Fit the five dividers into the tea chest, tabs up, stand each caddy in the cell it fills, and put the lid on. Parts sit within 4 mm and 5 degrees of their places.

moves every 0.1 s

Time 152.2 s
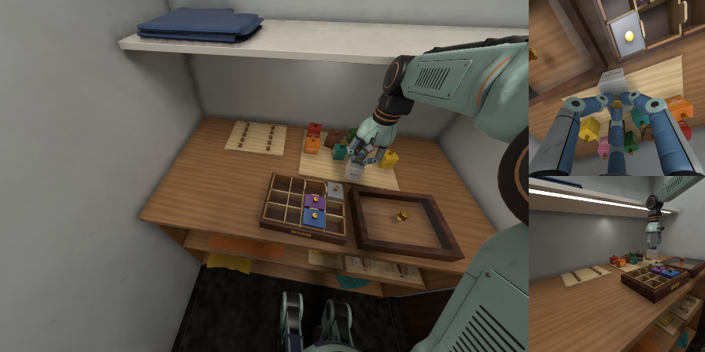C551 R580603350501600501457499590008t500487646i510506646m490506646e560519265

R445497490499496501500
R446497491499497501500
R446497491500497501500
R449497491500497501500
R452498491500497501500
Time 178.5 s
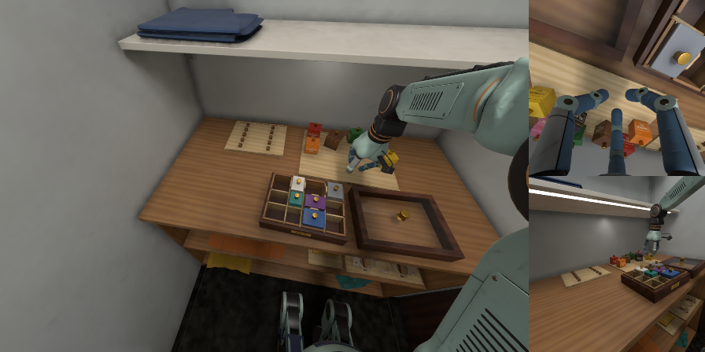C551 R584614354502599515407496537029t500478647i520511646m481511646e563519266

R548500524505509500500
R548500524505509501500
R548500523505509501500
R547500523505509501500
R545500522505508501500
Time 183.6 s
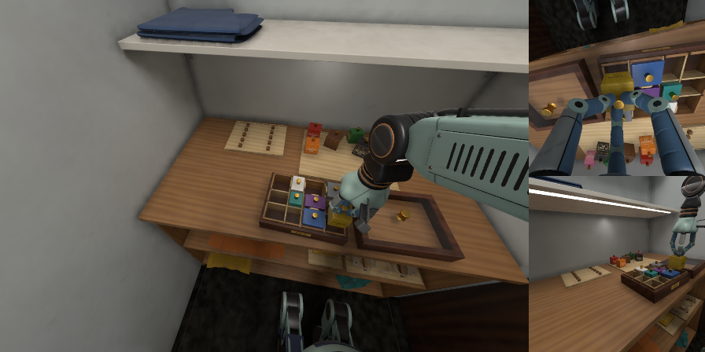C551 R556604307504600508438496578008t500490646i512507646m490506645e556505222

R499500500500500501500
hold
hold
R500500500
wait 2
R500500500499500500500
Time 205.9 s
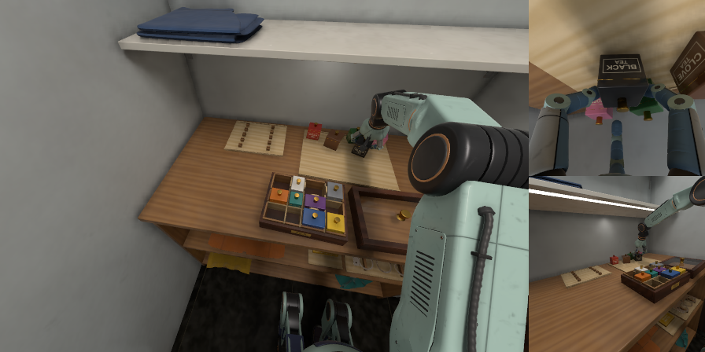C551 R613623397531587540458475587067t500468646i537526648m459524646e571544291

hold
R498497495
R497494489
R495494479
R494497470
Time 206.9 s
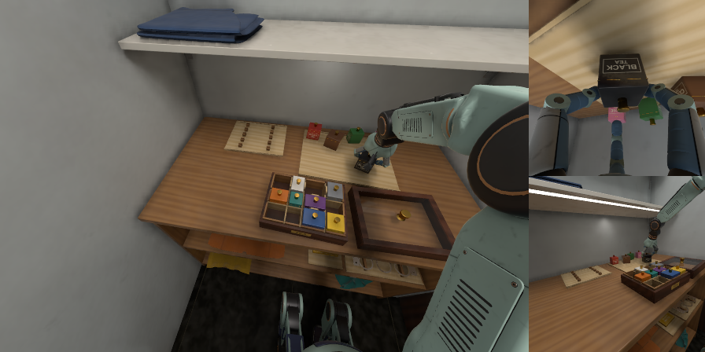C551 R608621373531586540458475587068t500468646i537526648m459524646e566525274

R497502485
R498504492
R499505496
R500504498
hold
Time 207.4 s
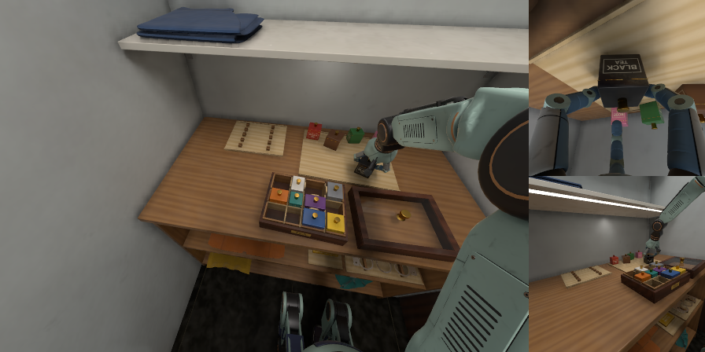C551 R607623368531587540458475587067t500468646i537527648m459524646e566524272

hold
hold
Rt500498500i496495499
Rt500499500i499500500
Rt500499500i502501500m498501500
Rt500498500i505503500m496502500
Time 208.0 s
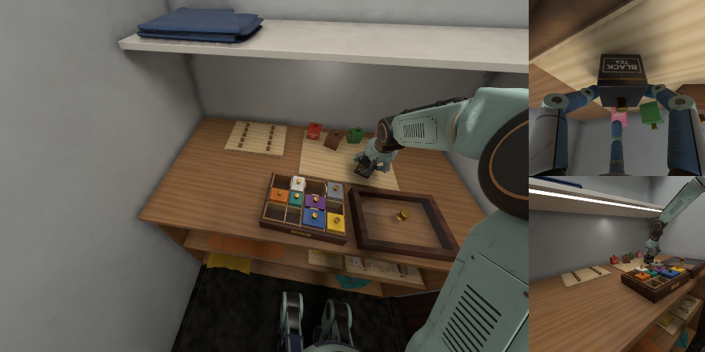C551 R607623368531587540458475587071t500465647i537528648m458524646e566524272

Rt500488500i508502500m495503500
Rt500486500i506499499m498501500
Rt500491500i501496499m502499500
Ri498496499m505497500
R499496500i497497499
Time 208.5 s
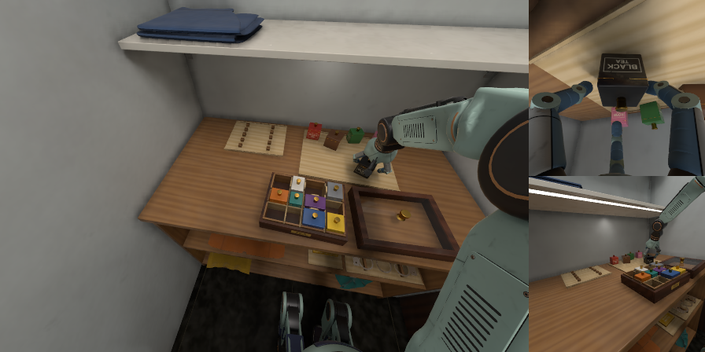C551 R607623368531587539458475587081t500453647i542525647m458524646e566524272

R499489499i498498500
R499483498
R499479498
R499483498
R499491499
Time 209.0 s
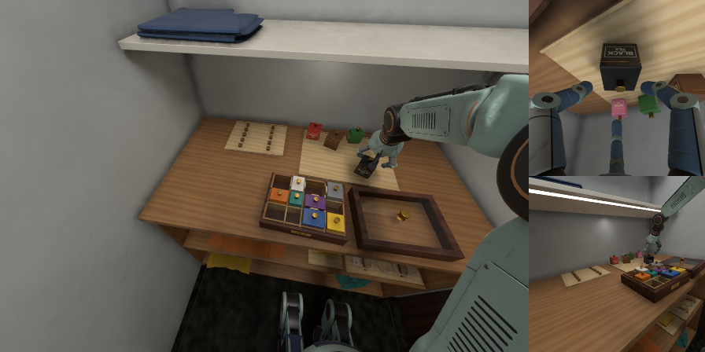C551 R606614367531587540458475587078t500453647i540524647m459523646e564521268

hold
hold
R500500500500502502500t500506500i495497500m505497500
R500500500499504505500t500512500i490494500m510494500
R500500500498507507500t500512500i490494500m510494500
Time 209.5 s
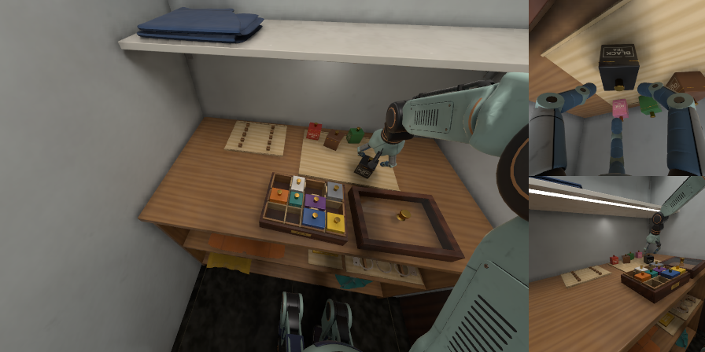C551 R606614367528588538463474589063t500461647i534520647m465520646e565521268

R500500500498508508500t500512500i489493500m510494500
R499500500498510509500t500512500i489493500m510494500
R499500499497512511500t500512500i489494500m510494500
R499500499496512511500t500506500i495497500m509495500
R500500499496512511500t500504500i496498500m504498500
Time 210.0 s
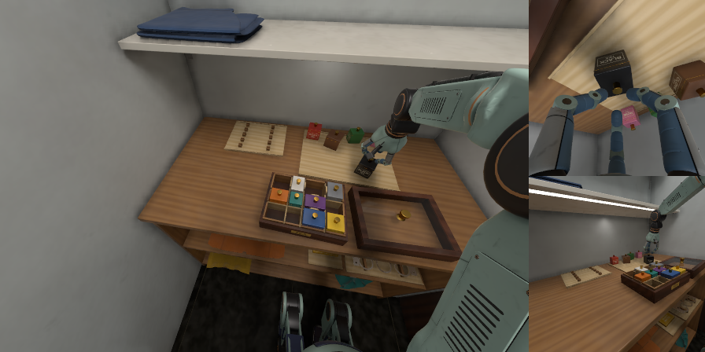C551 R605614367518594528487474596032t500476647i521512647m479512647e567524272

R500500499496513511500t500503499i496498498m502499499
R500501500495513510500t500507497i491494496m507496497
R499500500495512509500t500501500i499499500m501499500
R500500500496511508500m500500501
R500500499496510507500
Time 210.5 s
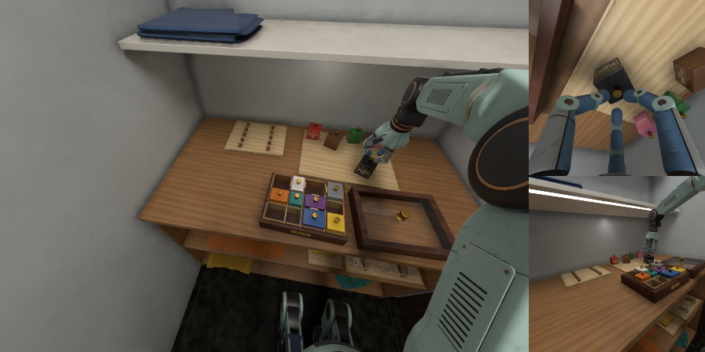C551 R605615366506598517513482597026t500479646i518510646m482510646e570528277

R500501499497508505500
R500500500498505504500t500499500i501501500
R500500500498504503500
hold
hold
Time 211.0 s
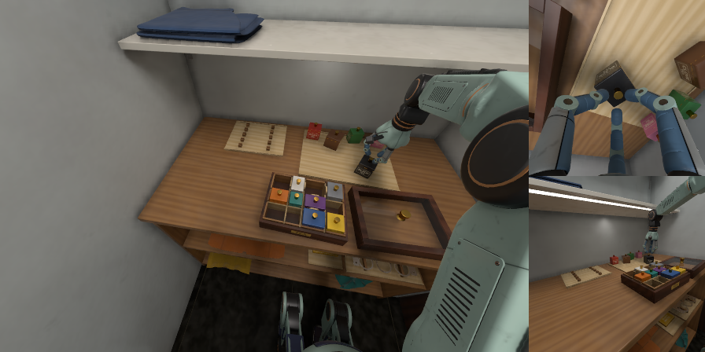C551 R605615366502599514522486597028t500478647i519511647m481511646e572531279

hold
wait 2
R499503502498500500500t500505500i496498500m504498500
R499507504495500501500
R500511505493500501500t500505500i496498500m504498500
R500513503492500501500t500505500i496497500m504498500
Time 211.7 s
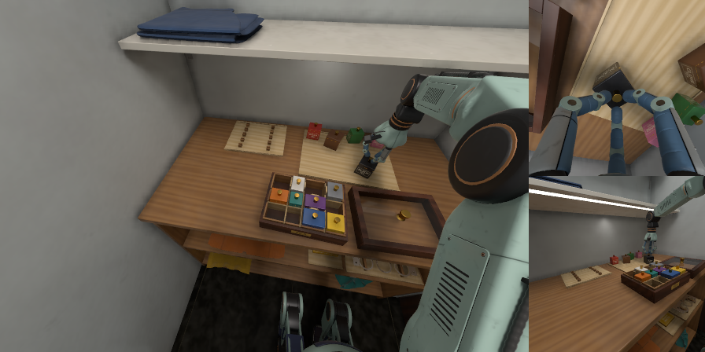C551 R605617367501600508522492597020t500483647i516509647m485509647e573535283

R500510501493500501500t500505500i496497500m504498500
R500507501495500501500t500505500i496497500m504497500
Rt500499500i498499500m504497500
Ri500500499m505497500
Rt500505498i495497497m505497497
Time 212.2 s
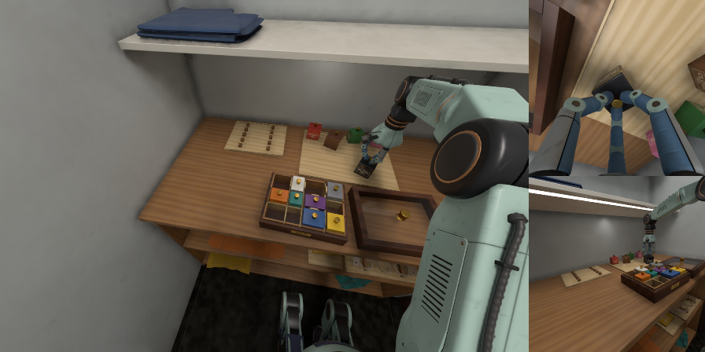C551 R605620367500600500522500598012t500485647i513507647m489506647e575540287

R500501498t500510496i489494494m509495494
R499496493t500513494i485492492m513493491
R498490486
R497485476t500510495
R495482467
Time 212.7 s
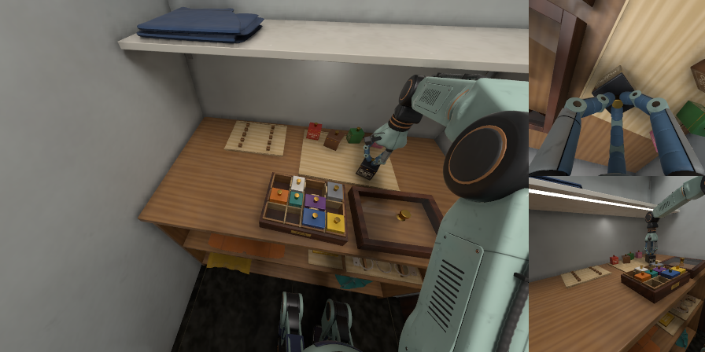C551 R604618363500600500522500598008t500488646i511507646m490506646e573534282

R494476461
R493471459
R487469462499499500500
R477470468499497500500
R463480482499494500500
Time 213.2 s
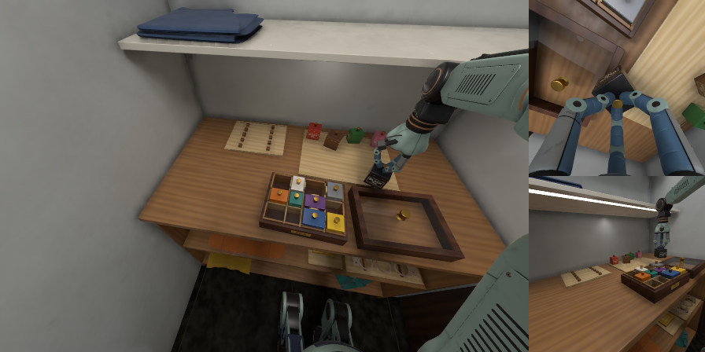C551 R597603342500600500520500598008t500488646i511507646m490506646e565518263

R451491495499493500500
R446498503500492500500
R444499504500491501500
R445499504500492501500
R446500504500492501500
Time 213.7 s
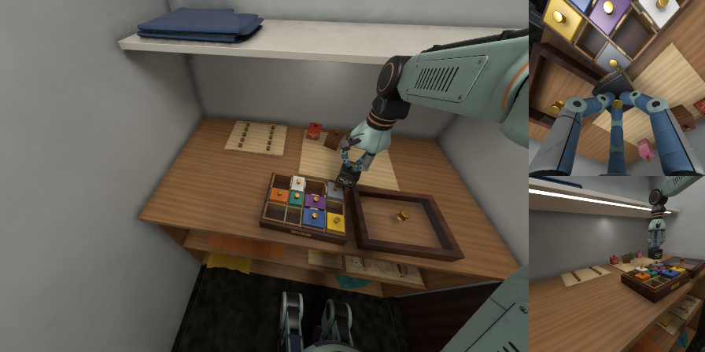C551 R569600342501600500505500600008t500488646i511507646m490506646e558514258

R446500504500492501500
R445500504500492501500
R445499504500492500500i486492492m512494493
R446500504500491500500
R448500504500492501500
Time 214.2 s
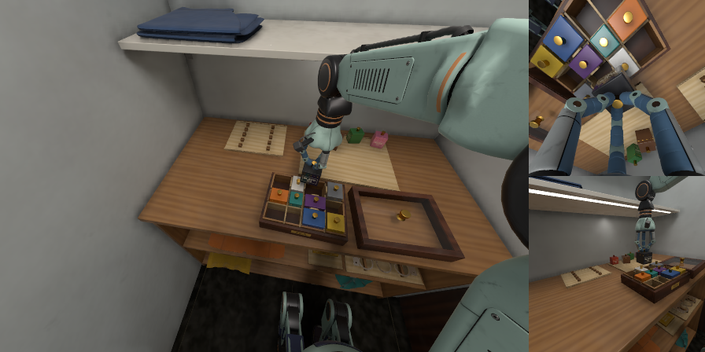C551 R539600344501600500490500599008t500488646i511507646m490506646e552516261

R452500504500493501500
R459502503500494501500
R467505502500495501500
R481508501500497501500
R492508501500498501500
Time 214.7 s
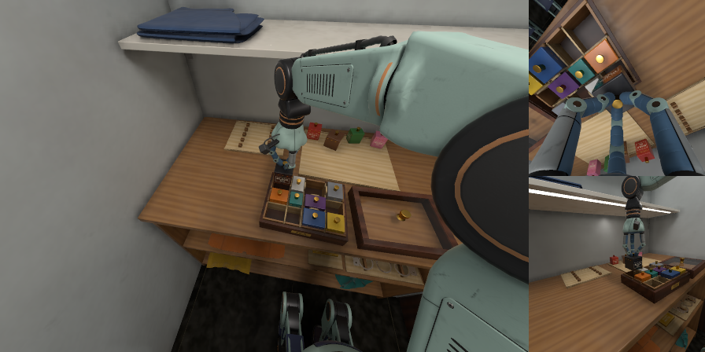C551 R519602346500600500480500598008t500488646i511507646m490506646e546518265

R498506500
R499503500
hold
R500500500i485493492m512495494
hold
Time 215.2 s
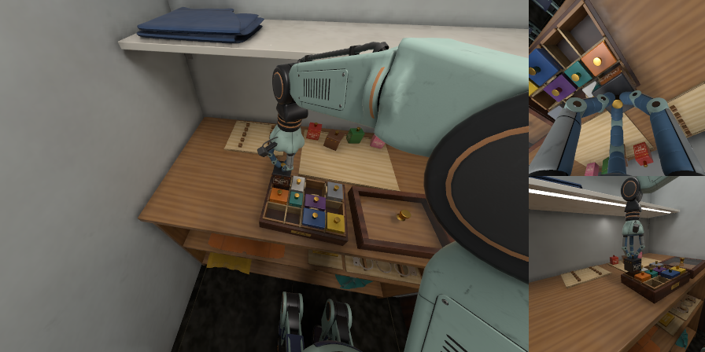C551 R518604346500600500479500598008t500488646i511507646m490506646e545519266

hold
hold
R500501500
R500502498
R500503498
R500504499
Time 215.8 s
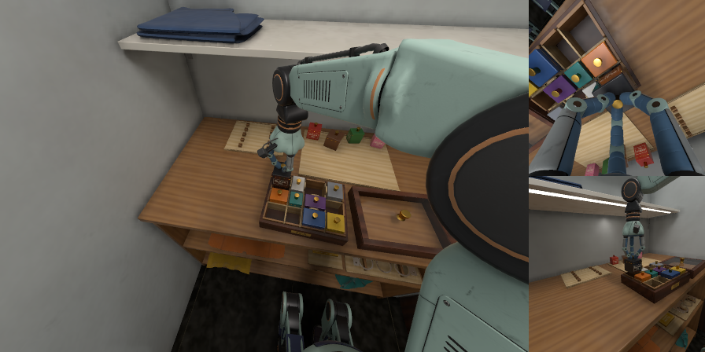C551 R518605346500600500479500598008t500489646i511507646m490506646e545519266

R501506500m511496494
R502506500
R502505499
R501505499
R500505500
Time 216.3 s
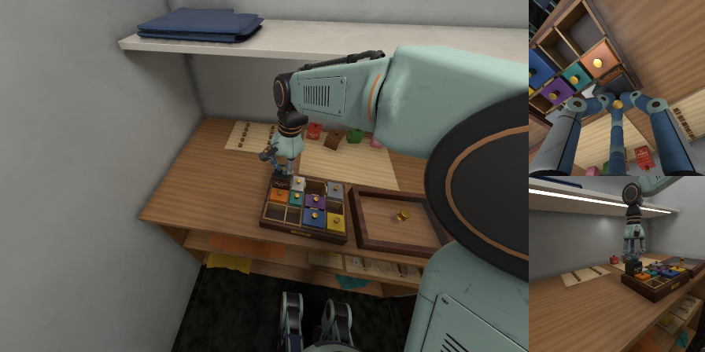C551 R519608345500600500479500598008t500489646i511507646m490506646e545519266

R500505501
R500504502
R500504501
R500505501
R500506500
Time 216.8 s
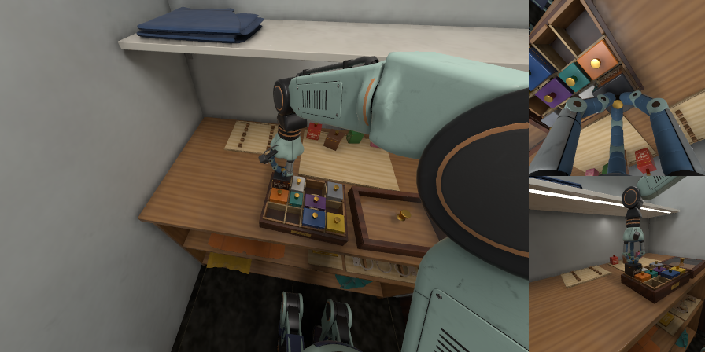C551 R519611346500600500479500598008t500489646i511507646m490506646e545520267

R500505500
R499505499
R499505500
R500505500
R501505500
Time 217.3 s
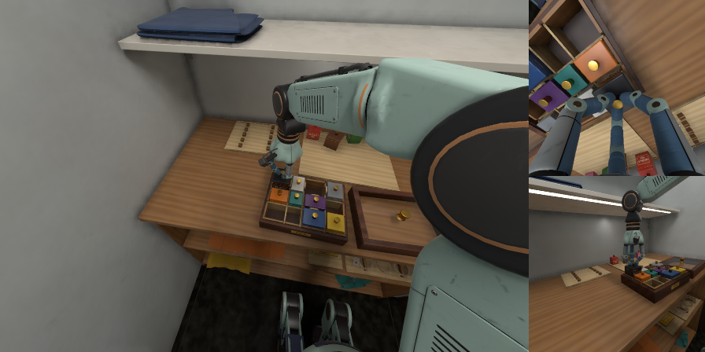C551 R519614346500600500479500598008t500489646i511507646m490506646e545520268

R500505500t499510495i485492491m512497494
R500505500
R500505500
R500505500
R500505500
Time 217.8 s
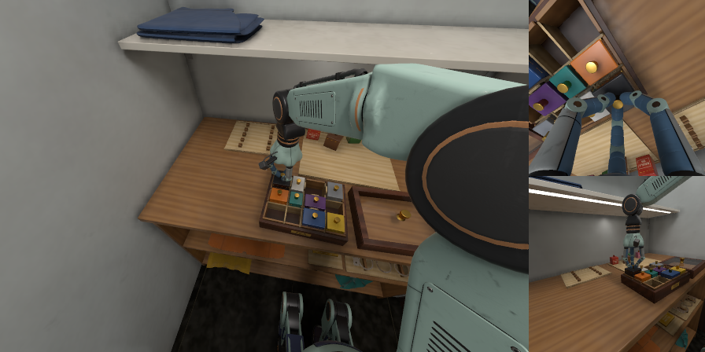C551 R519617346500600500479500598008t500489646i511507646m490507646e545521269

R500505500
R500505500
R500505500
R500505500
R500505500t499509495
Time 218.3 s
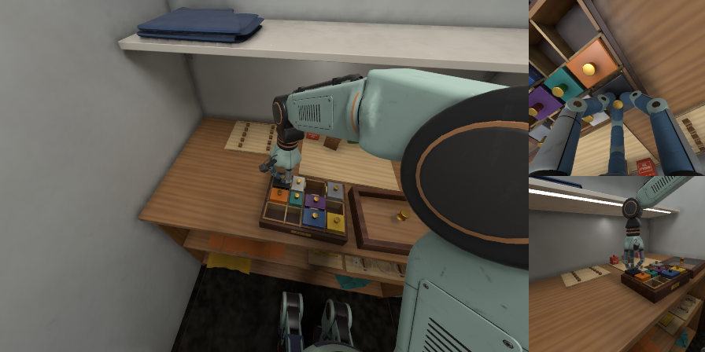C551 R519620346500600500479500598008t500489646i511507646m490507646e544522270

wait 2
Rt499509496m511497495
Rt499504498i493496496m505499498
Rt500499500i501500500m499500500
Rt500497500i502501500m498501500
Rt500496500i503502500m496502500
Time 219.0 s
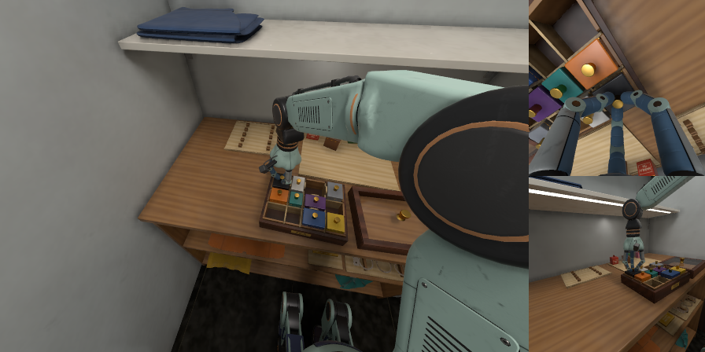C551 R519620346500600500479500598012t500487646i513508646m489507646e544522270

Rt500488500i510506500m489506500
Rt500477500i523513499m476513499
Rt500469500i530516500m471516500
Rt500469500i526514500m474515500
Rt500473498m483510500
